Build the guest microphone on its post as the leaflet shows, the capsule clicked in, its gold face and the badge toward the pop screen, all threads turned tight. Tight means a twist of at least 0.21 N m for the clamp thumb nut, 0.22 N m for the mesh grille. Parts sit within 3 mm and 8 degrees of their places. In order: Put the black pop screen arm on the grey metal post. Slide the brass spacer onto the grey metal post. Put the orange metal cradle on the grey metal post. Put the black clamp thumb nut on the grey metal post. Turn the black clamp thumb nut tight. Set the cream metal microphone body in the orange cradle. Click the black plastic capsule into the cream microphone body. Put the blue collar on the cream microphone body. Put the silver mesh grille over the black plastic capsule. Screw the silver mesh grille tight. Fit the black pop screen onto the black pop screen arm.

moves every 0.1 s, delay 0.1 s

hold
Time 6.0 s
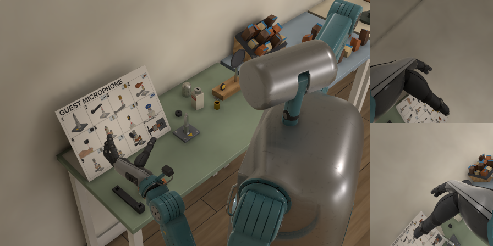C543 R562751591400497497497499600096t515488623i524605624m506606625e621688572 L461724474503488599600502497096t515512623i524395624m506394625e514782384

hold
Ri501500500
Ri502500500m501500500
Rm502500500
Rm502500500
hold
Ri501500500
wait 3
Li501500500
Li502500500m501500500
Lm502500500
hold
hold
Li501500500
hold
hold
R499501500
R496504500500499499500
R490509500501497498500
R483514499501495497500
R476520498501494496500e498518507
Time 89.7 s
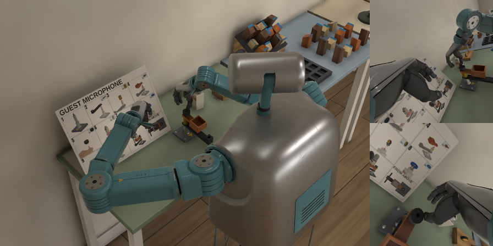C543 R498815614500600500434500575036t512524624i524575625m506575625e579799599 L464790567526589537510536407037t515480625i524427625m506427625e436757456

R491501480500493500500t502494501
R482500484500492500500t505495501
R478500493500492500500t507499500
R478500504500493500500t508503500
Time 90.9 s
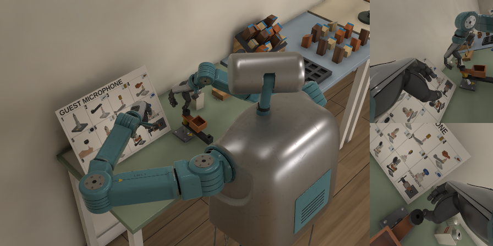C543 R495814614500600500414500552029t516531622i524575625m506575625e582797602 L464790567526589537510536407037t515480625i524427625m506427625e436757456

R498502476500492500500t499487502
R488501478499492500500t504490501
R481500486499493500500t507496501
R477500497500493500500t509501501
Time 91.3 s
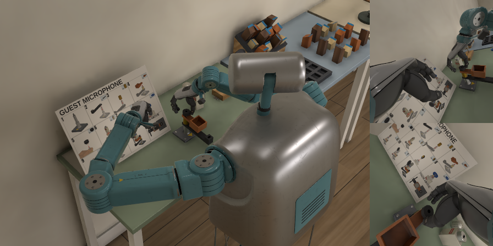C543 R496815606500600500409500541047t507513624i524575625m506575625e583798601 L464790567526589537510536407037t515480625i524427625m506427625e437757456

R480500507500493500500t508506500
R487500516500493500500t505511500
R497500521500493501500t500513499
R507500521501493501500t495513499
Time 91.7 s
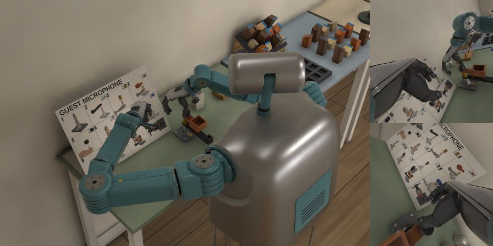C543 R488815606501600500405501532051t523509625i524575625m506575625e577796601 L464790567526589537511536407037t515480625i524427625m506427625e437757456

R516501517501493500500t492507500
R522503507500492499500t490498501
R522504494500492499500t488491502
R518504483500492499500t490484502
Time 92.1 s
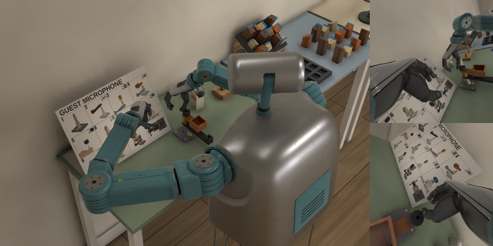C543 R492814612500600500403499522026t520534622i524575625m506575625e582794604 L464790567526589537511536407037t515480625i524427625m506427625e436757456

R508504476499492499500t496480503
R496503475499492500500t503483502
R486501480500492500500t507490501
R479500489500493500500t510498501
